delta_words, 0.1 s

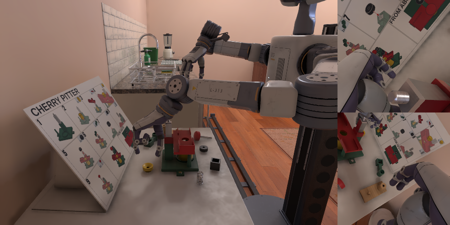R 105 169 909, 0 100 0, -82 0 -57, 62, tips 15 8 125, 24 85 126, 6 86 125, -10 40 66, -21 39 59. L -71 332 589, -5 98 -20, 97 0 -24, 33, tips 15 -13 124, 15 -79 125, 6 -43 74, -10 -40 65, -21 -39 59. Camera 402, 0 33 94, 100 1 0

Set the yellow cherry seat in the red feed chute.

R right 0 close 1t500500500i500500500m500500500r500500499l499500500 L down 22 tipaway 0 close 7t500497500i500501500m500500500r500500500l501500500
